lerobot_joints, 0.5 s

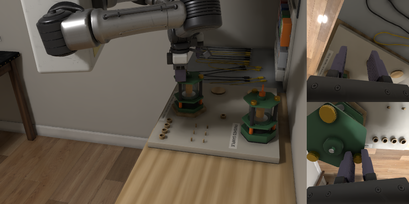R joints 99 5 -115 112 89 -64 105, 364 52 187, 0 0 -100, 1 -100 0, 17. L joints 67 69 -86 116 75 -79 -34, 424 352 154, 0 0 -100, 99 12 0, 42. Torso joints 532. Base. Camera 339 -1117 728, -6 87 -48, 100 4 -6
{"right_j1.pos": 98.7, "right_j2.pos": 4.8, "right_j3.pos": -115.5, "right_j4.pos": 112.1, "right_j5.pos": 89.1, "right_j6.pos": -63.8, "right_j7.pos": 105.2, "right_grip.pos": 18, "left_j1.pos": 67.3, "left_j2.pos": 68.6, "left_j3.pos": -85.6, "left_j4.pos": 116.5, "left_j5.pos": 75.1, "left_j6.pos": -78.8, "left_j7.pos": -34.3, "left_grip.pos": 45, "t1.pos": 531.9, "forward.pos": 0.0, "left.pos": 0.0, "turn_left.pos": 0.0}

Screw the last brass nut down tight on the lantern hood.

{"right_j1.pos": 98.7, "right_j2.pos": 4.8, "right_j3.pos": -115.5, "right_j4.pos": 112.1, "right_j5.pos": 89.1, "right_j6.pos": -63.9, "right_j7.pos": 104.6, "right_grip.pos": 34, "left_j1.pos": 67.3, "left_j2.pos": 68.6, "left_j3.pos": -85.6, "left_j4.pos": 116.5, "left_j5.pos": 75.1, "left_j6.pos": -78.8, "left_j7.pos": -34.3, "left_grip.pos": 45, "t1.pos": 531.9, "forward.pos": 0.0, "left.pos": -0.1, "turn_left.pos": 0.0}
